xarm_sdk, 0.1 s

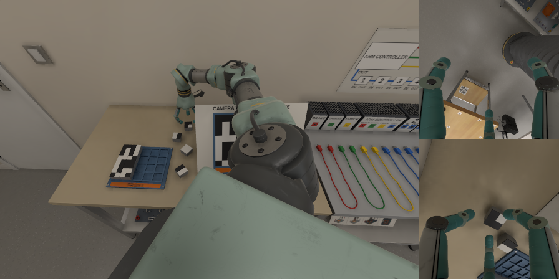R 467 -588 58, 0 0 -100, -54 84 0, 60, tips 0 -38 146, 32 19 146, -33 20 147. L 354 383 408, 0 0 -100, 0 -100 0, 142, tips 0 82 147, 71 -41 147, -71 -41 147. Base. Head -62 50. Camera 61 -69 671, 30 -56 -77, -88 -48 0
right.set_servo_cartesian([467.4, -587.8, 58.3, 179.8, 0.0, -147.4])
right.set_gripper_position(359)
right.move_thumb(0.0, -38.2, 146.2)
right.move_index(32.5, 19.0, 146.4)
right.move_middle(-32.8, 19.5, 146.5)
left.set_servo_cartesian([353.7, 382.6, 407.8, 180.0, 0.1, 0.0])
left.set_gripper_position(850)
left.move_thumb(0.0, 82.0, 146.6)
left.move_index(71.1, -41.1, 146.5)
left.move_middle(-71.1, -41.0, 146.5)
base.move(0.0, 0.0, 0.0)
head.move(-61.5, 50.1)

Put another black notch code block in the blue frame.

right.set_servo_cartesian([467.2, -587.2, 39.9, 179.9, 0.0, -147.4])
right.set_gripper_position(330)
right.move_thumb(0.0, -35.7, 146.2)
right.move_index(30.0, 17.0, 145.9)
right.move_middle(-29.8, 17.0, 146.0)
left.set_servo_cartesian([353.8, 382.6, 407.8, 179.9, 0.1, 0.0])
base.move(0.1, 0.0, 0.0)
